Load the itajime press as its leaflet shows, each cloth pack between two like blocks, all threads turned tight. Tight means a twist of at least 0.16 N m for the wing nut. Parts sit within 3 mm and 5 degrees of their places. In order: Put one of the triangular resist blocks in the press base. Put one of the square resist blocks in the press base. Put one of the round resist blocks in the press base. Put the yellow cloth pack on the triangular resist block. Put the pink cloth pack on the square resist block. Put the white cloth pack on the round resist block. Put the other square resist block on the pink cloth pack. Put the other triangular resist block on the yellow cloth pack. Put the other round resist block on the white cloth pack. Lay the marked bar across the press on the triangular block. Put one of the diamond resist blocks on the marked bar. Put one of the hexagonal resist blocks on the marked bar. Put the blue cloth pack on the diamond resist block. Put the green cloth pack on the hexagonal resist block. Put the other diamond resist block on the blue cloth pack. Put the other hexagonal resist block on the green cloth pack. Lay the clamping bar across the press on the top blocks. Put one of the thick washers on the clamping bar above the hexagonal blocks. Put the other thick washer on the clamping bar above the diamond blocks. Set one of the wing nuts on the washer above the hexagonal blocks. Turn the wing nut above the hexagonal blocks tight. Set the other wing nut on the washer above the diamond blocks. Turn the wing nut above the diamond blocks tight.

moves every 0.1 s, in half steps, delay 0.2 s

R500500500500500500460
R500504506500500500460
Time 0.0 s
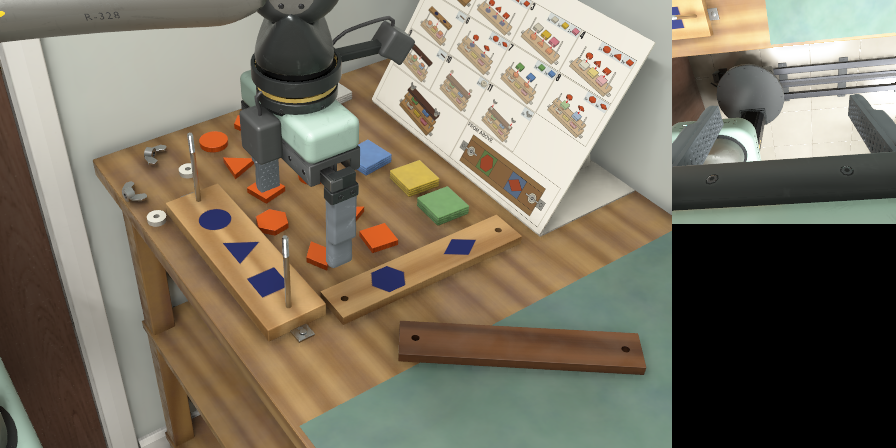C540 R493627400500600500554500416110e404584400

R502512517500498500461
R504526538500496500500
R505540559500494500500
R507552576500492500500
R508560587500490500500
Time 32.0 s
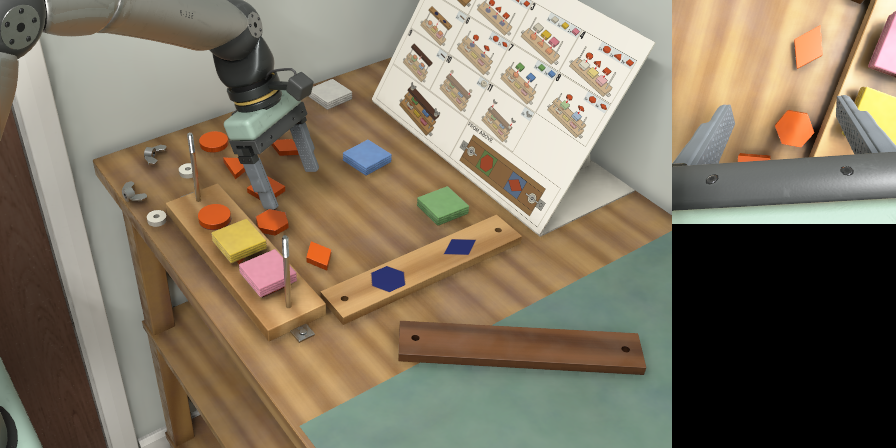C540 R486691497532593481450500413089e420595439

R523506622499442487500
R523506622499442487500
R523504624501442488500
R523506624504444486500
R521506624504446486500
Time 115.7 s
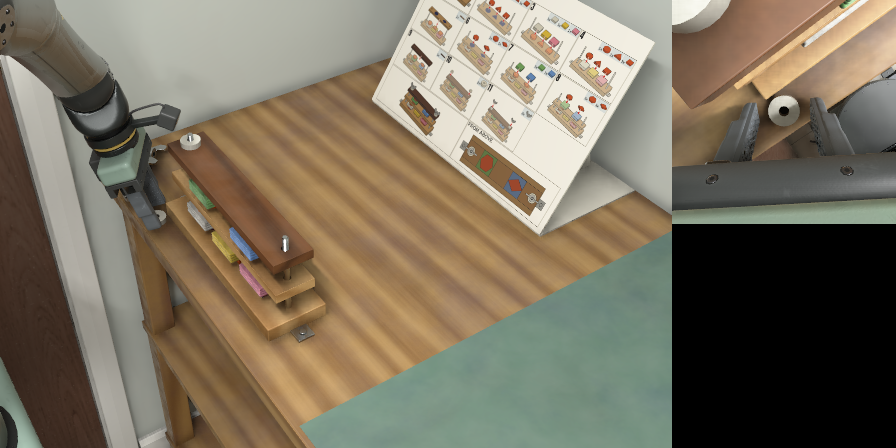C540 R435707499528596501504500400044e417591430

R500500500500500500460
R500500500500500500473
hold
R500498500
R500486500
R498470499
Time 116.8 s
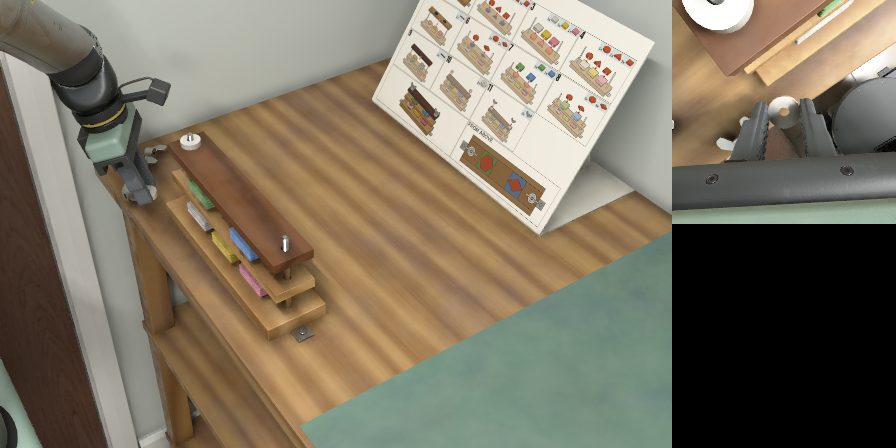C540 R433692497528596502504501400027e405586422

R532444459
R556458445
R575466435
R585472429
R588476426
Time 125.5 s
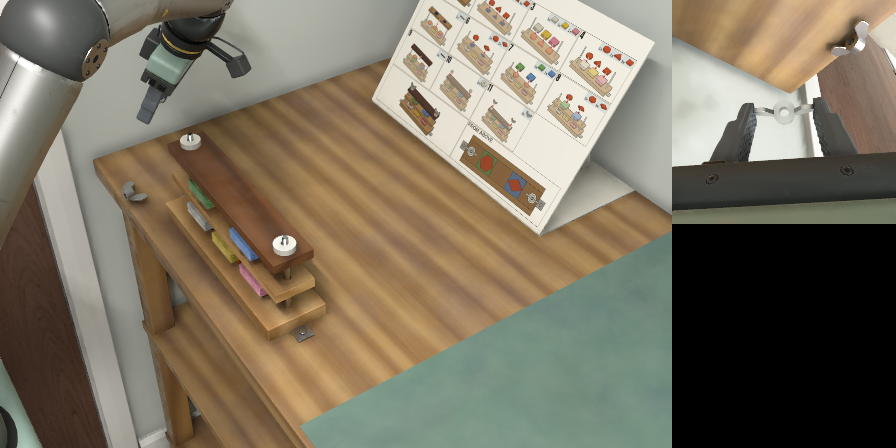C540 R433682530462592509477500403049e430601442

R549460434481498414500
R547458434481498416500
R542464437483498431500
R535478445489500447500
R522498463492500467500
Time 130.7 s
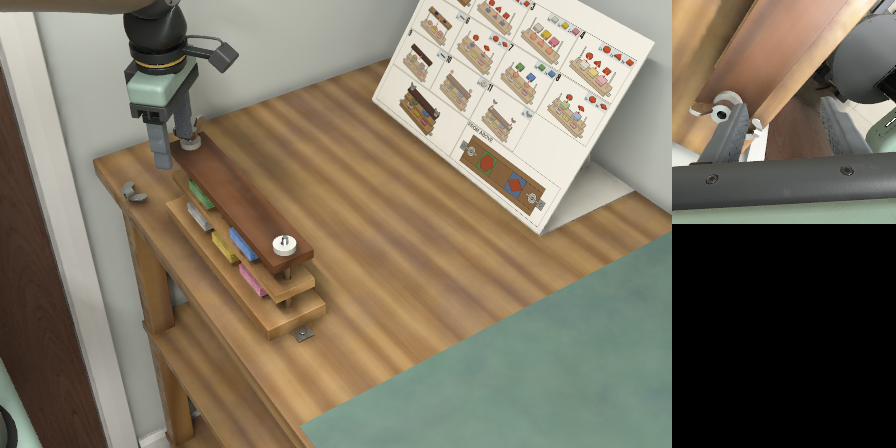C540 R446672490501600500476500403062e400584418

R525502540
R541502525
R546500500
R542500476
R523500461
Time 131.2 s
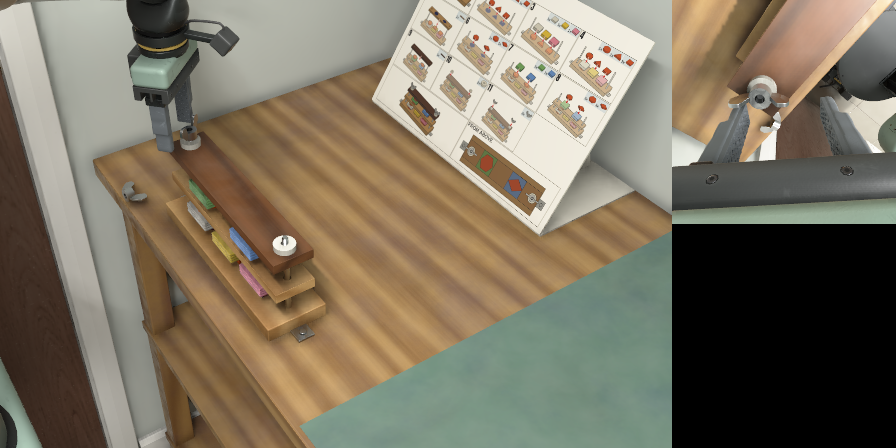C540 R448672500500600499477499403061e407586424

R500500454
R477500461
R460502473
R453500498
R457500522
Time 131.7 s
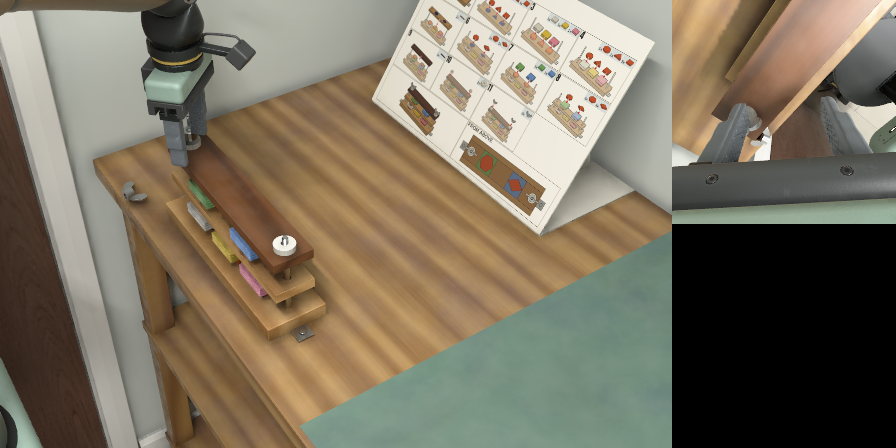C540 R451672491500600500476500403062e403585419

R475500539
R498502547
R522502541e541514523
R538502529
R547500502
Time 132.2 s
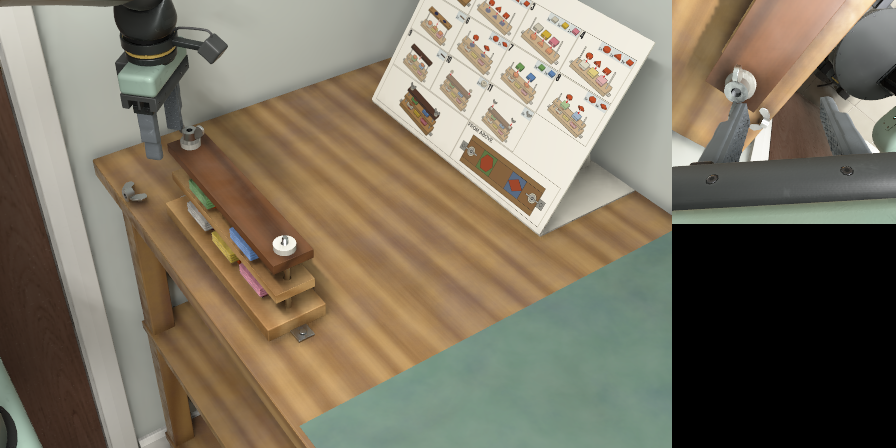C540 R444672496500600499476499403061e403585421

R545500479
R527500462
R505500452
R480500459
R460502473
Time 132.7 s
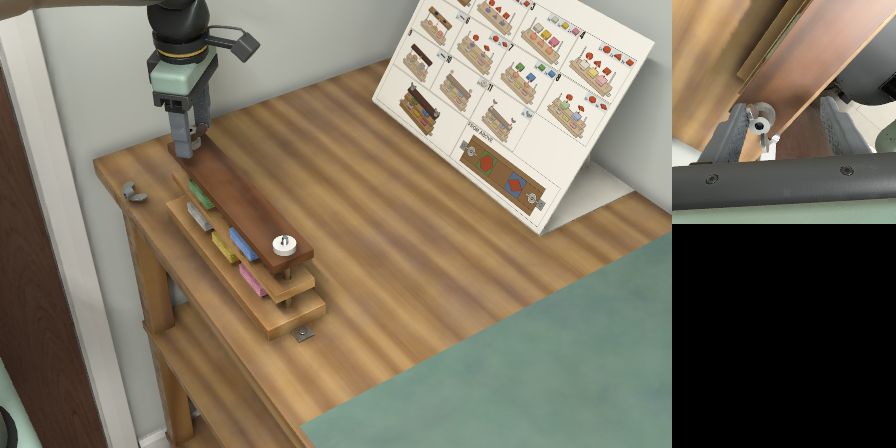C540 R453673495500600500477500403062e408586422

R453500496
R457500520
R473500538
R493500548
R520502541
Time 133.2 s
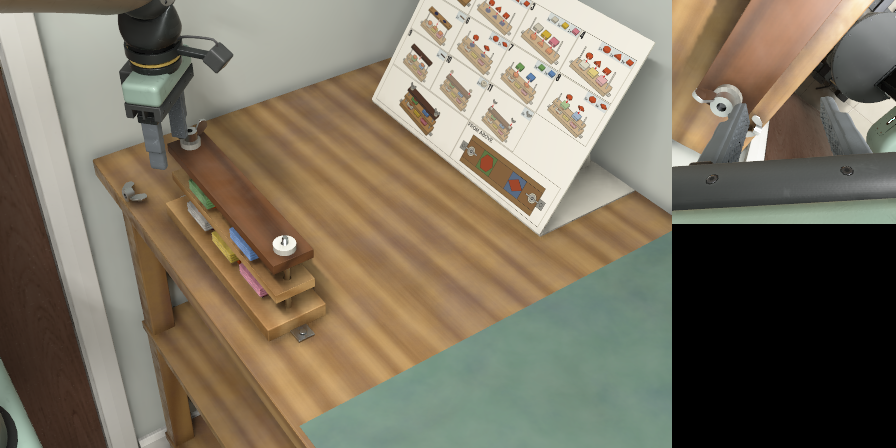C540 R445673491501600500476500403062e401584418

R537502531
R546502506
R545500479
R528500464502504501500
R506500460500508500500
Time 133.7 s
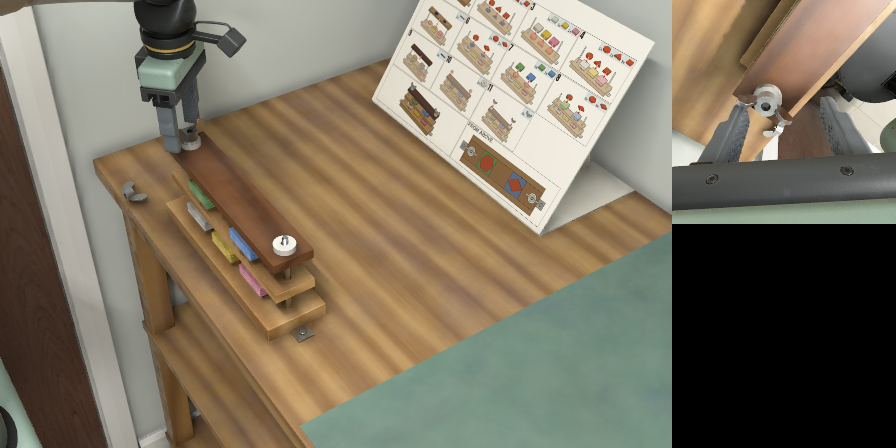C540 R450673500500600499477499403062e409587424

R490500466500514500500
R480500474500518500500
R477500484500516500500
R475500491498514499500
R476500498498510501500
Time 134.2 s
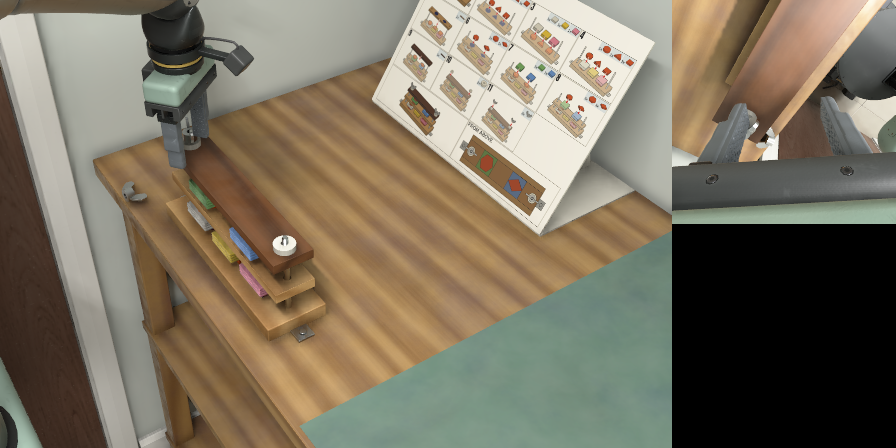C540 R451673491500600501467501405062e404585419

R477500500
R481500503
hold
hold
hold
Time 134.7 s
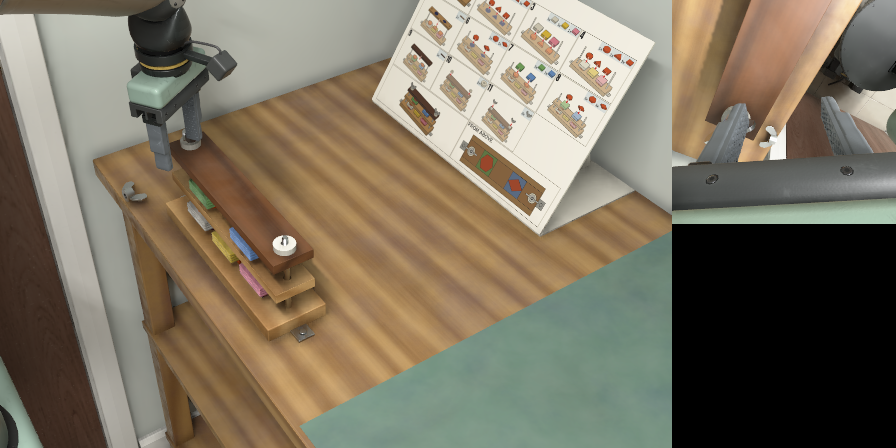C540 R449673490501600500459501409063e402584418

R497498495
R506494491
R508484494
R504474501
R489470511501492504500
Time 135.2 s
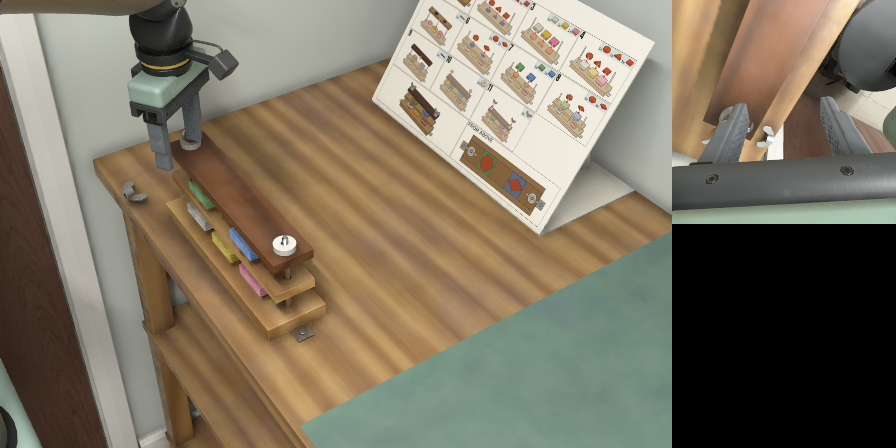C540 R449672489500600500460500408062e402584418

R472474526504482509500
R454500542504470516500
R438526556505458522503
R427546563504444530500
R423554564502434538500
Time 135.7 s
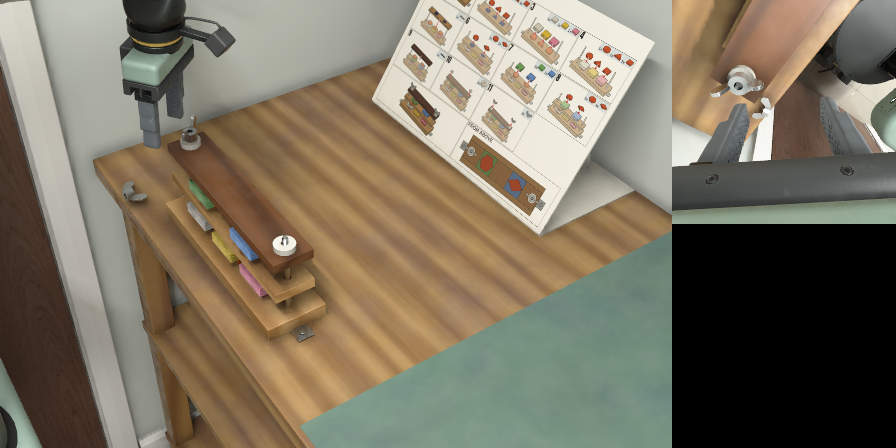C540 R442668496491600502477500403062e402585419

R426560561496432538500e593550577
R436562553492434537500
R455564538492444531500
R476564520492454523500
R499566502491462518500
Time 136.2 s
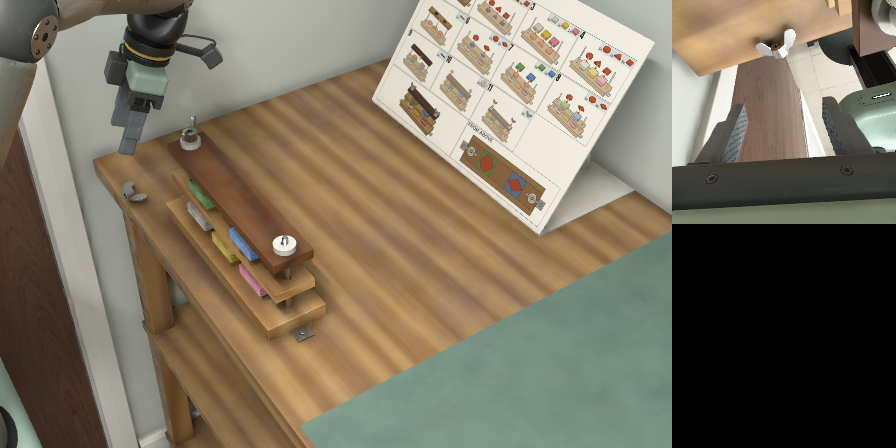C540 R423684512461591484537499407065e423596437

R517566490490470516500
R518552488494480509500
R510534494497490503500
R502516499499496502500
hold
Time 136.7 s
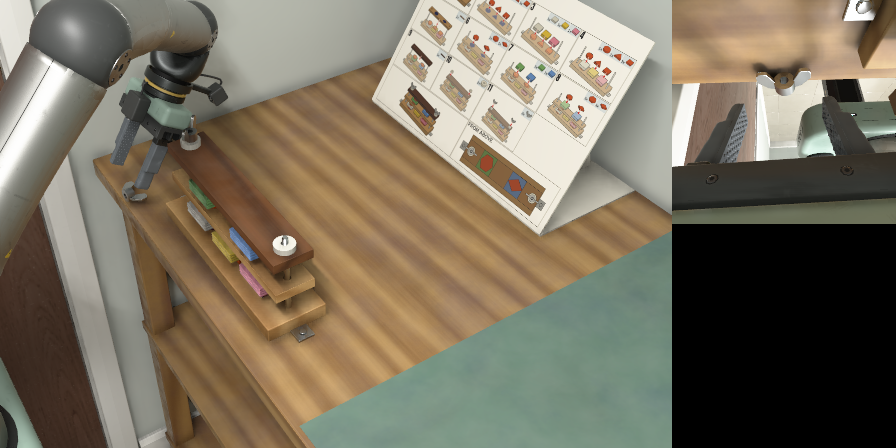C540 R424700512457583465562500422065e436611452

hold
R501516498
R501532498
R500532500
R499522502
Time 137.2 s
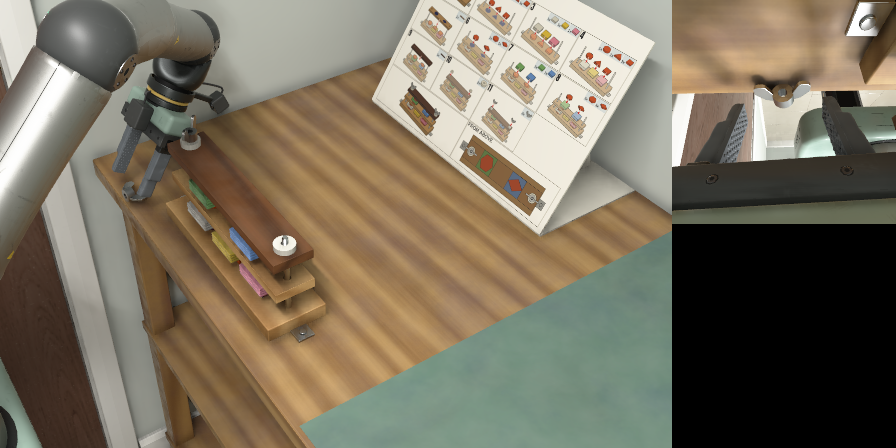C540 R424704512456583465563500422065e437613453

R500512500
R500504500500500500460
R500500500500500500460
R500500500500500500460
R500500500500500500490
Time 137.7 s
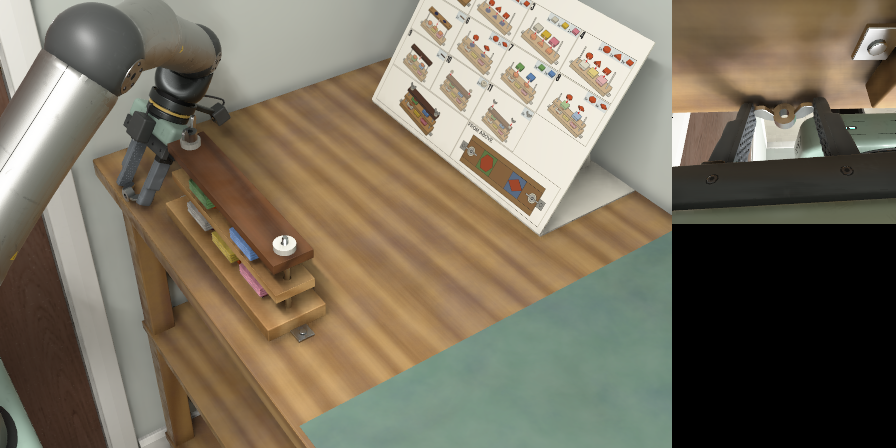C540 R424708512456583465563500422049e438615454

R500498500500500500490
R500486500501500498490
R496468501501502498500
R481450509506508493500
R468436518510512486500
R466436512511514482500
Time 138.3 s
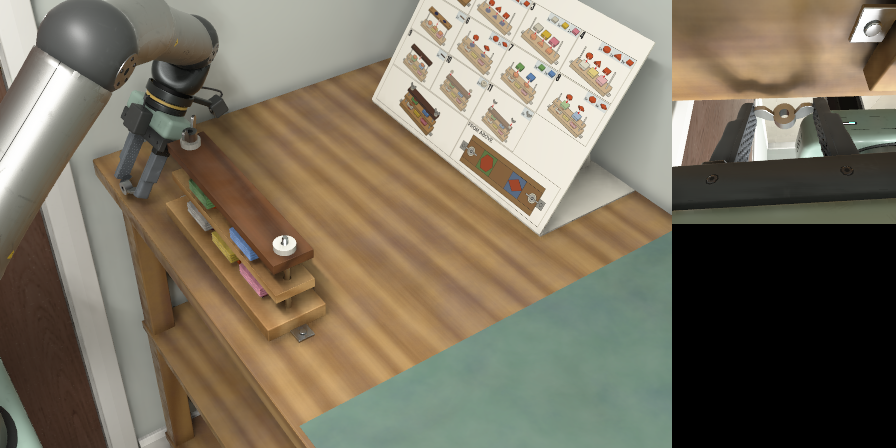C540 R423703512457584466562500421049e437613453

R475444500513516483500
R501454473513518481500
R528460448515522475500
R553466425518528465500
R567470410518534457500
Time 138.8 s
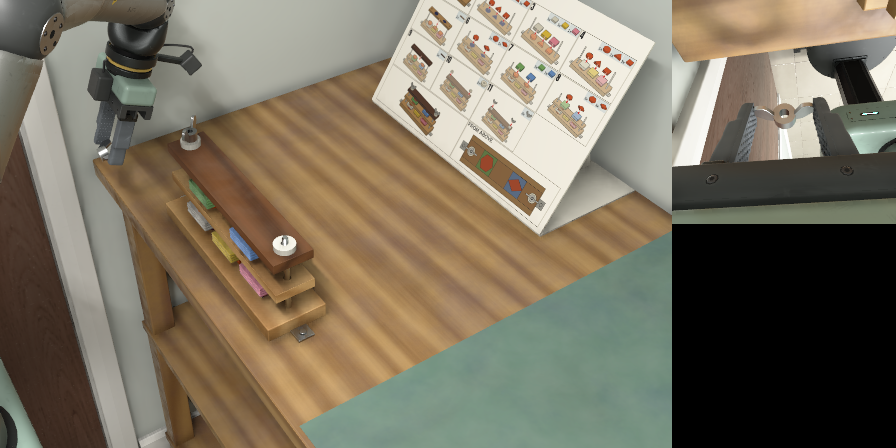C540 R419688510469594483549500413049e423598442

R575472404517538451500
R577472405514540446500
R578470403509542444500
R579468399505542443500
R579466397501542442500
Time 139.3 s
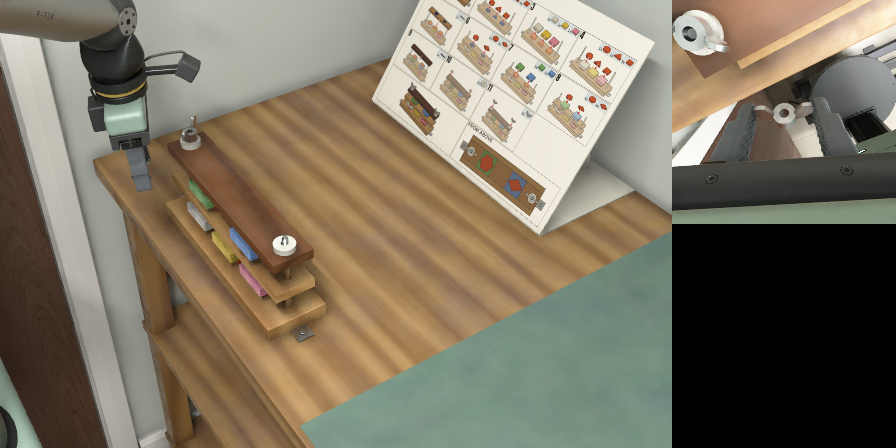C540 R438680485511599502516500401049e395583415

R577466396496540443500e422506475
R578466394492538446500
R575464398489536449500
R575466414489532458500
R573470437488526466500
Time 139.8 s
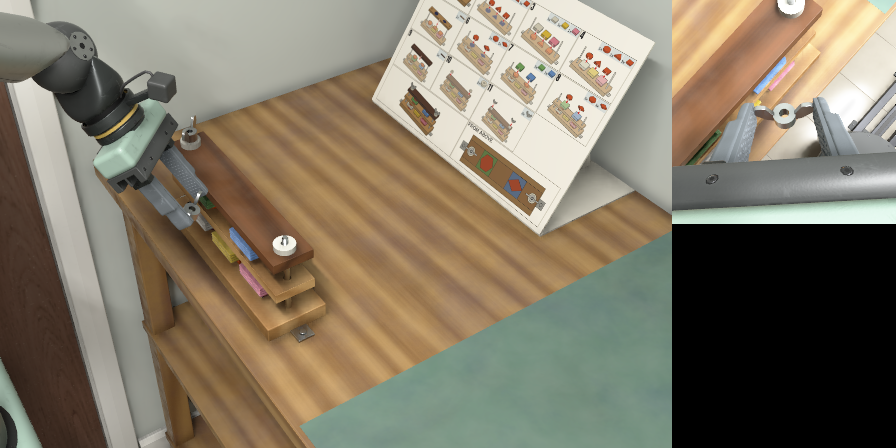C540 R459671456558581487478500403049e371583404

R573480468489520472500
R571488498491516479500
R569504522492514483500
R560518531493512486500
R539526525496506491500
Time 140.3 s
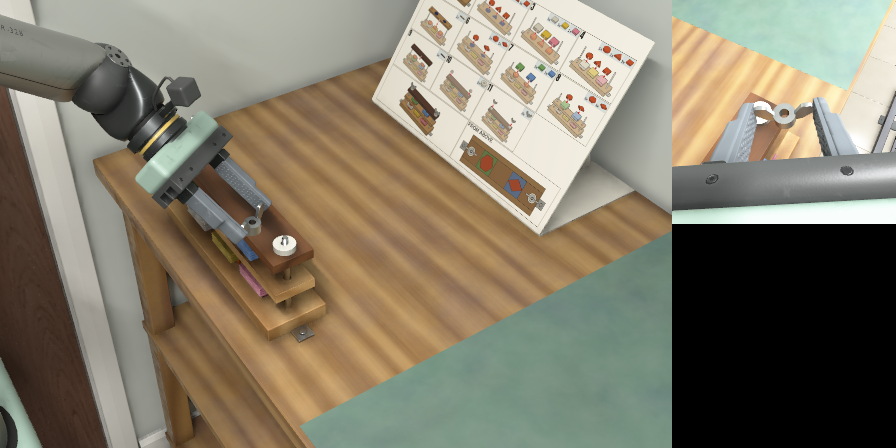C540 R479665445572561466457500410049e379583409

R513524512
R501514504
hold
hold
hold
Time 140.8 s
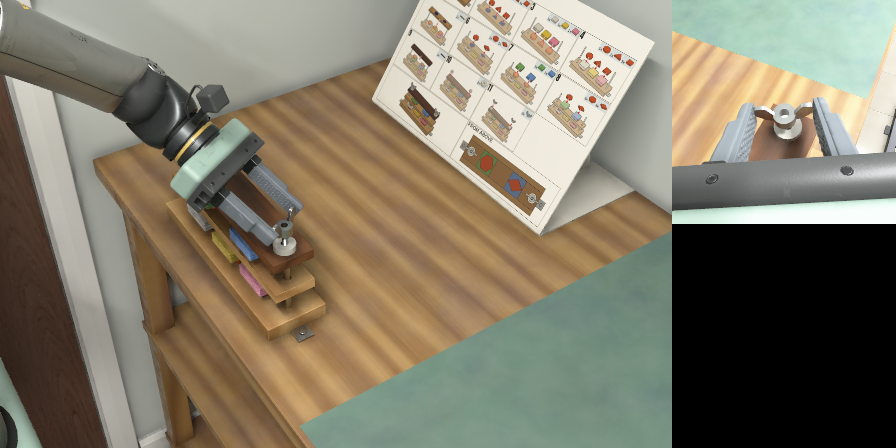C540 R486671450574556462454500411049e400584413

R501500498
hold
R501502498
R500506500
R500506500
R500506500
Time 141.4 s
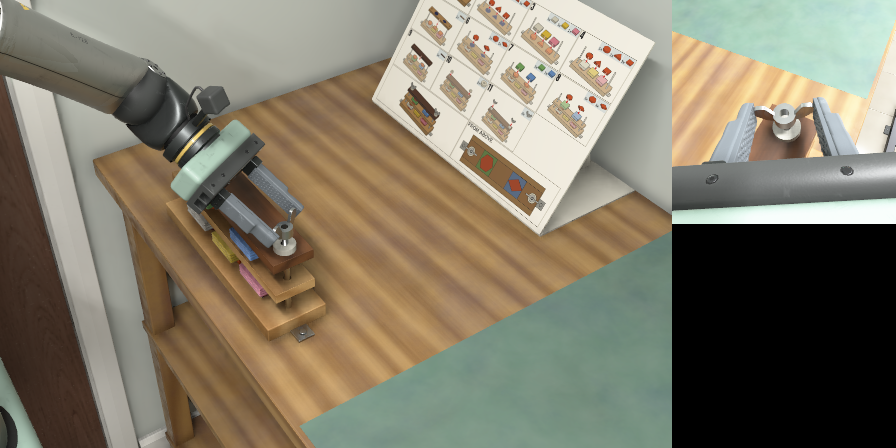C540 R486671449573556462454500411049e400584413

R500506500
R500504500
R498502499
hold
hold
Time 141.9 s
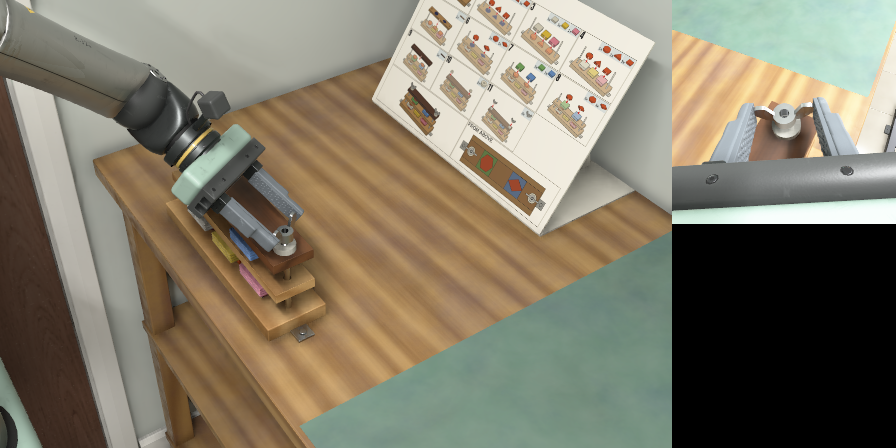C540 R486672449573556462454500411049e402584413

R500500500500500500513
hold
hold
hold
R501500498501500504500
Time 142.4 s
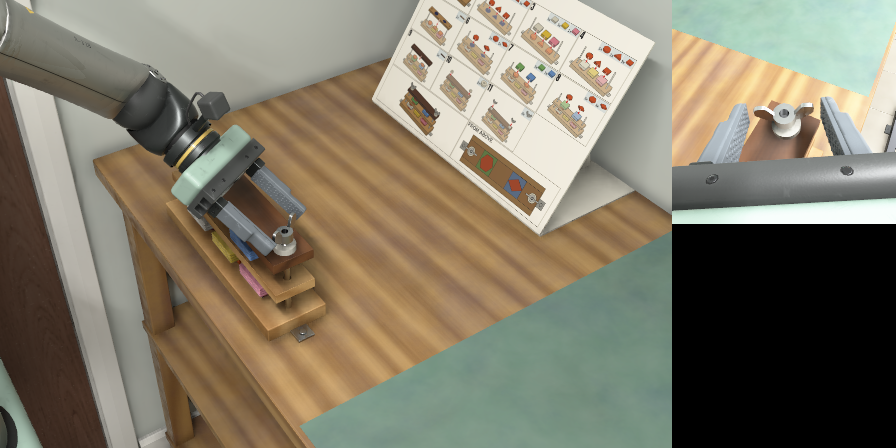C540 R486672449574556462454500411062e402584413

R499500498512502526500
R498500499523504545500
R500496500529502555500
R504498501530500558500
R504498501533500556500
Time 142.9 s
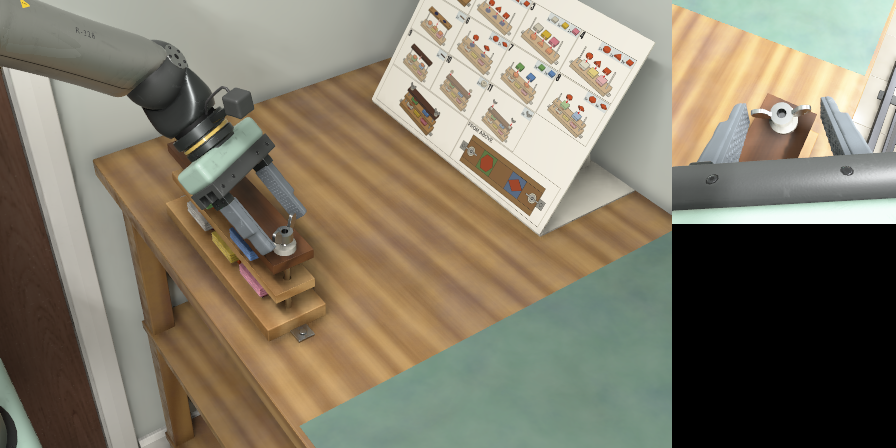C540 R485672449557576468452499412062e398583411

R506498500531500556500
R514498487528498551500
R517500474524498544500
R509502459517500531500
R495502449509500519500
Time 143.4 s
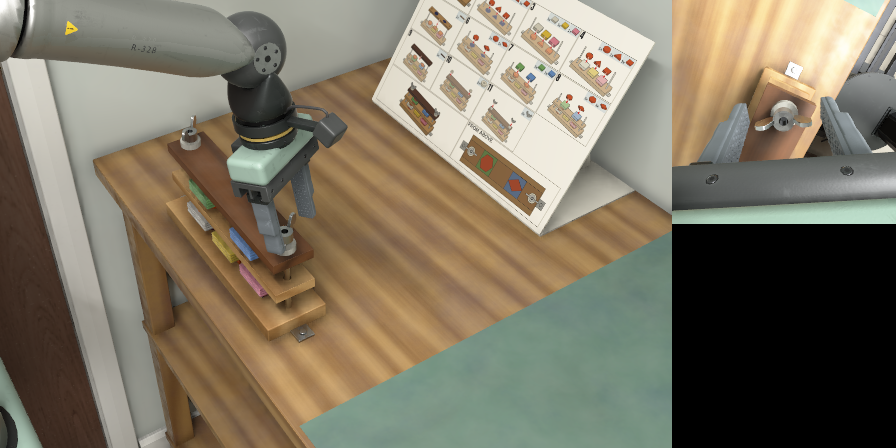C540 R488672447512599494453500412062e405584408

R473500454
R457500468
R449500489
R453502506
R464502528
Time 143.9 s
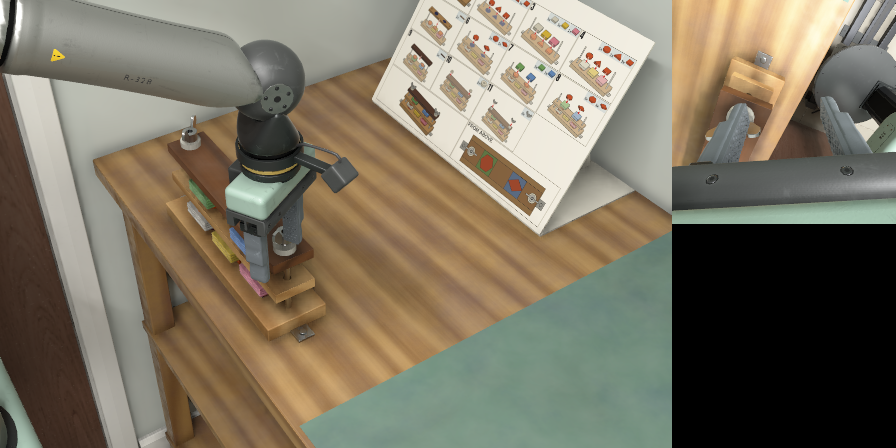C540 R482672437500600500453501412062e403584406

R479500542499500502500
R504500547
R527500538
R541502523
R548502500
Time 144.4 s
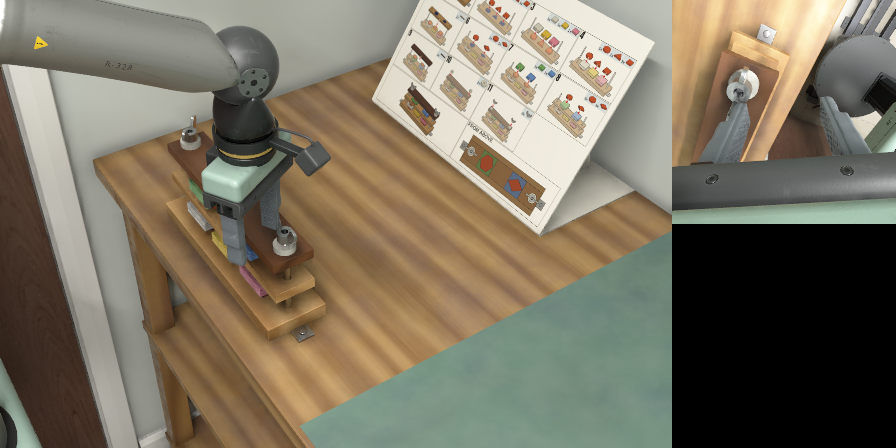C540 R477672445500600500453500412061e400583407

R538500473e529506485
R521500458
R498500454
R475500462
R459500477
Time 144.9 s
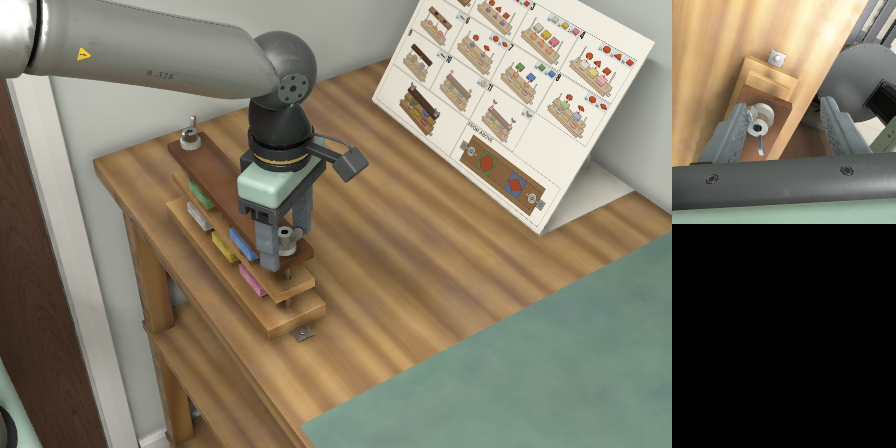C540 R486672441500600500453500412062e409585405

R452502500
R460502525
R475500541
R502500548
R524500542
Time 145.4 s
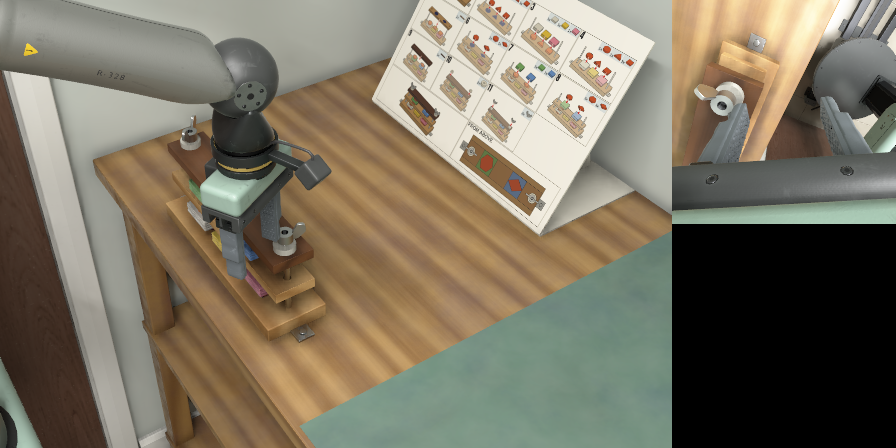C540 R476672440500600500453500412062e398583407

R541500525
R547502504
R542502476
R525500459
R500500454
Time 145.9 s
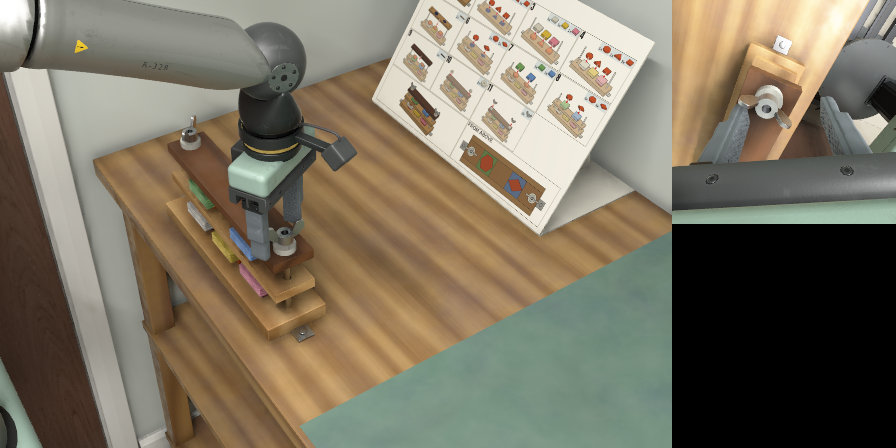C540 R484672446499600500453500412062e408585406

R478500459
R459500475
R451500497
R459500522
R473500540
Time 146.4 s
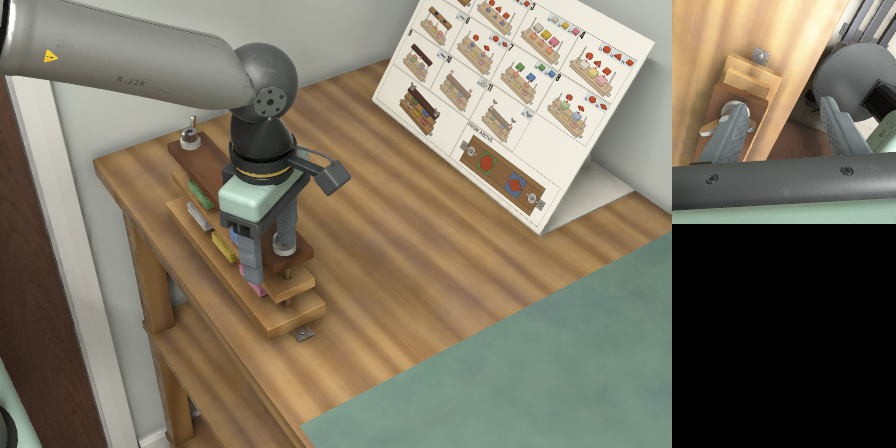C540 R480672437500600501453501412062e402583406

R498502547
R522502543
R541502525
R547500504
R541500478
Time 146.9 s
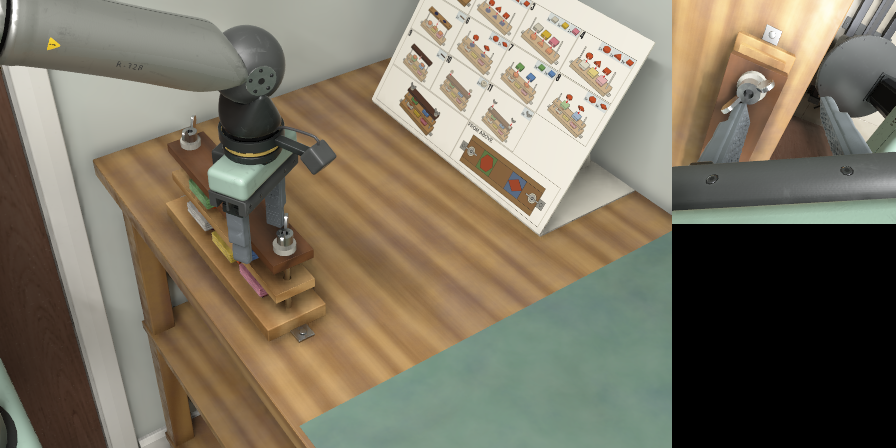C540 R479673446500600500453500412061e402583407

R527500462
R502500453
R478500457
R459502475
R452502495
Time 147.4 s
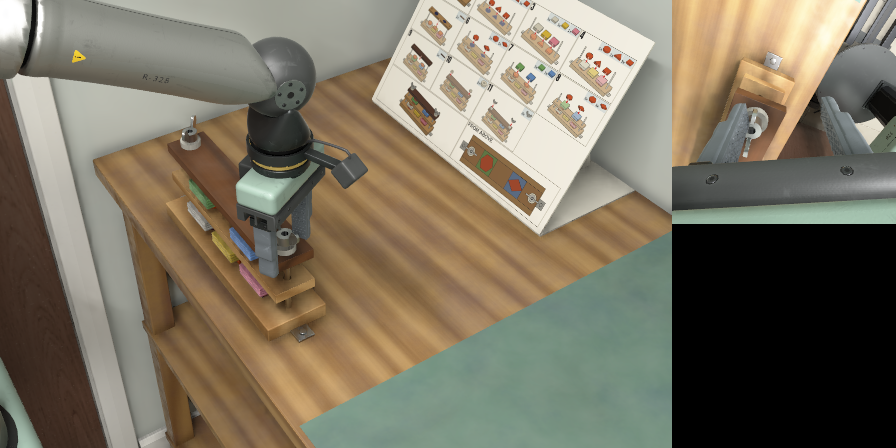C540 R485673439500600501453500412062e407584405

R459500522
R473500540
R496500547
R520500543
R538500529
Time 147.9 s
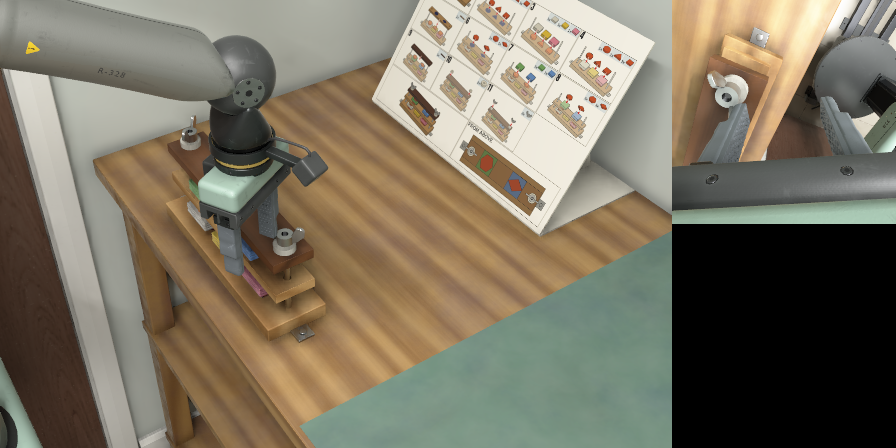C540 R476673442500600500453500412062e398583407

R547500510e554510485
R543500480
R531502461
R509502459501506498500
R489500464501512498500
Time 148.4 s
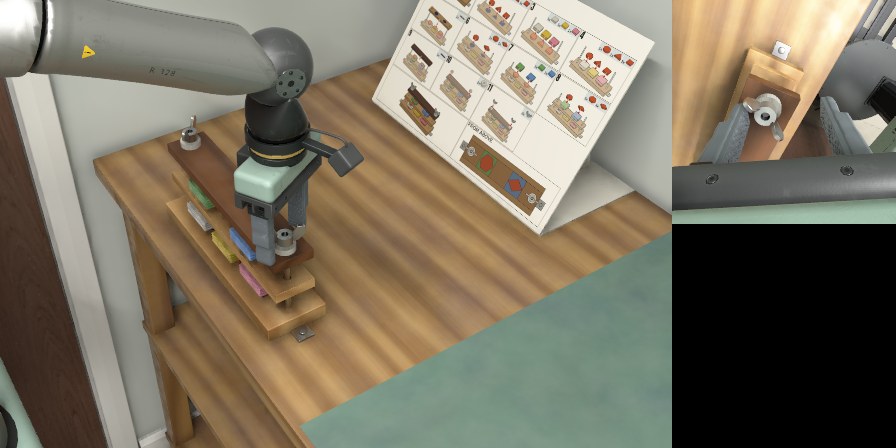C540 R485673444499600500453500412062e409585405

R478500473498516499500
R474500481498518499500
R475500493500518500500
R477500500499514502500
R480500505
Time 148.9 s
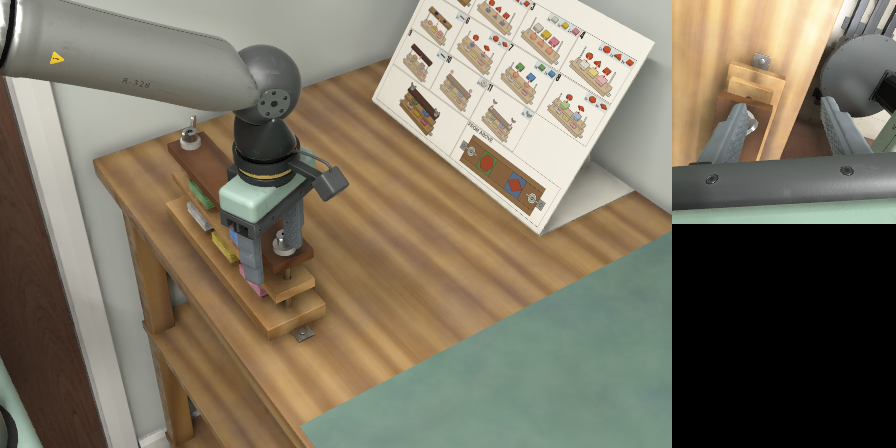C540 R482673437501600501442501418063e403584405

R482500506499500502500
hold
R488500505
hold
hold
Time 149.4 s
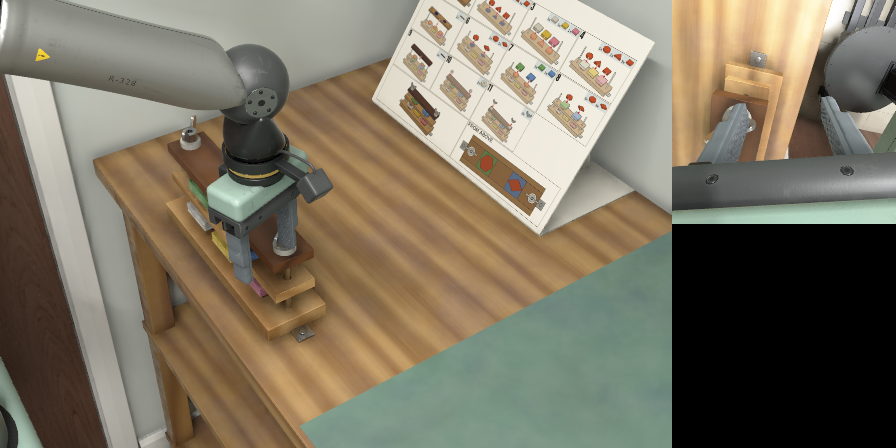C540 R480673437502600500437501422063e400583406

R497498497
R503494488
R505486489
R503474497
R503450503
R509432505
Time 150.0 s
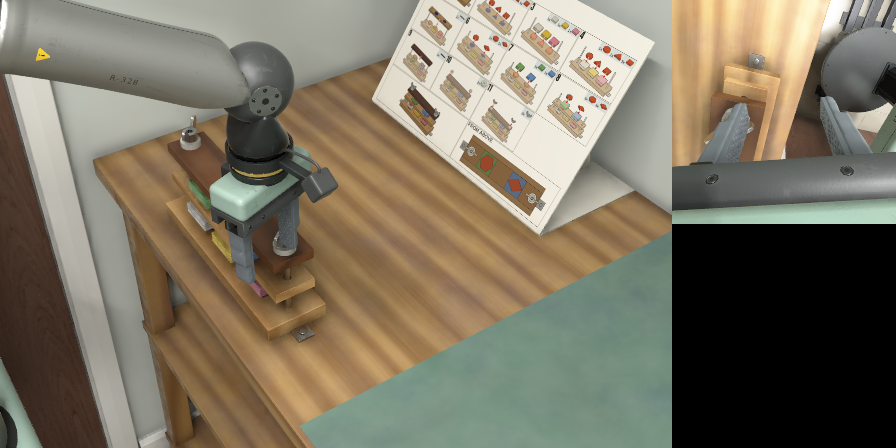C540 R481671436500600500438500421062e400583406

R527430509
R546434514500500500518
R559446520
R560458522
R549474517
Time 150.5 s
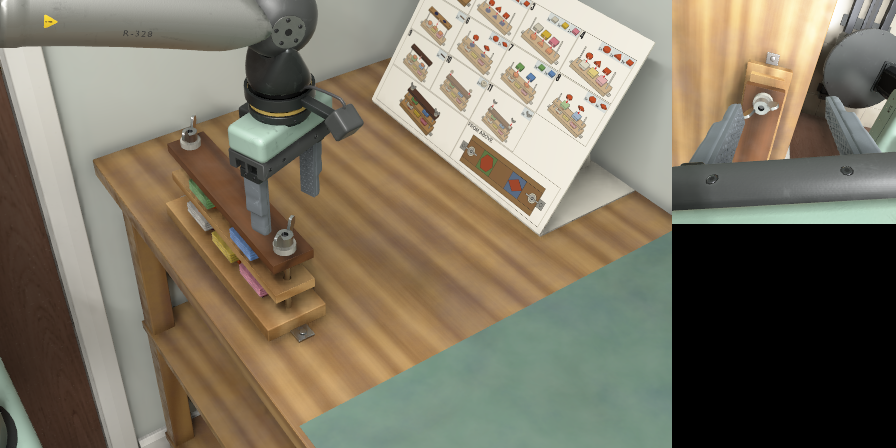C540 R488653438500600501438501421080e403583405

R530486510
R513492506
hold
R500500500
hold
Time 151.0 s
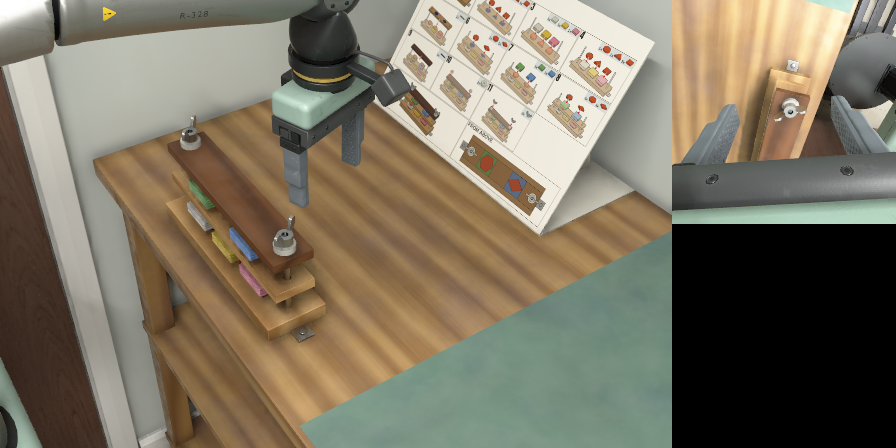C540 R497647441500600500438500421080e415586404

hold
hold
hold
hold
hold
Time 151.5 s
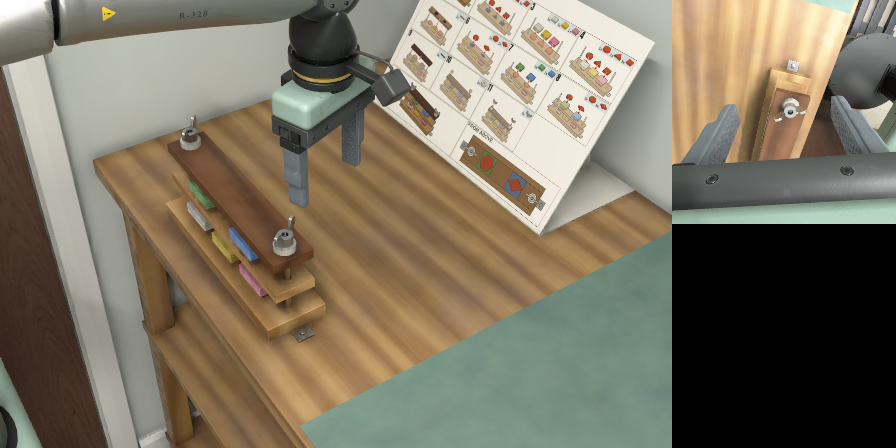C540 R497648441500600500438501421080e415586404

hold
hold
